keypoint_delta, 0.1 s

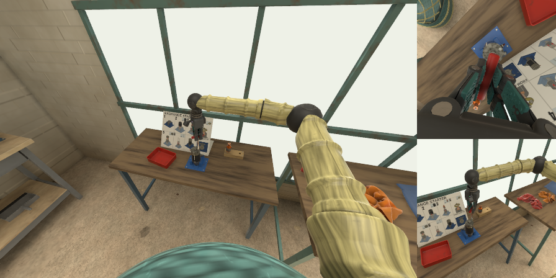R -65 546 672, 0 100 0, -36 0 93, 14. Camera 820, 0 64 77, 100 0 0

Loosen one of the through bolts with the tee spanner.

R501504501493499513507499488
